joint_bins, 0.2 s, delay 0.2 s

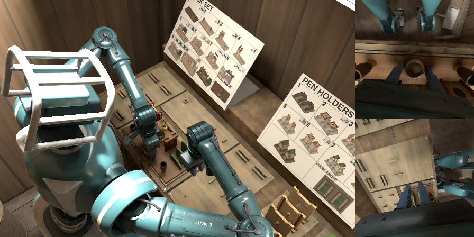R joints 85 57 -77 134 95 -99 -7, 322 -195 161, 0 0 -100, -99 11 0, 20. L joints 98 19 -117 122 -97 65 -93, 304 42 30, 0 0 -100, 28 96 0, 58. Torso joints 368. Base. Camera -95 -573 1191, 40 45 -80, 74 -67 -1

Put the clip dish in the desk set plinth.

128 128 128 128 127 128 128 46 145 142 139 137 149 137 117 134 129 128 128 128
